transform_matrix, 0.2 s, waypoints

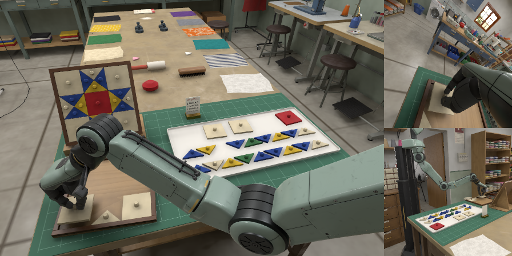R 706 295 52, 0 0 -100, 81 59 0, 1, tips 21 41 148, 22 69 150, 8 54 75, -14 52 67. Base. Camera 245 339 583, 53 -57 -63, -73 -69 0
matrix: -0.587 0.810 -0.002 0.706 0.810 0.587 0.001 0.295 0.002 -0.001 -1.000 0.052; gripper: 0.001; thumb: 0.021 0.041 0.148; index: 0.022 0.069 0.150; middle: 0.008 0.054 0.075; ring: -0.014 0.052 0.067
base: 0.000 0.000 0.000

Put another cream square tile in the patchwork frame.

matrix: -0.582 0.814 -0.001 0.707 0.814 0.582 0.002 0.294 0.002 0.000 -1.000 0.041; gripper: 0.000; thumb: 0.022 0.050 0.146; index: 0.023 0.061 0.147; ring: -0.013 0.052 0.067
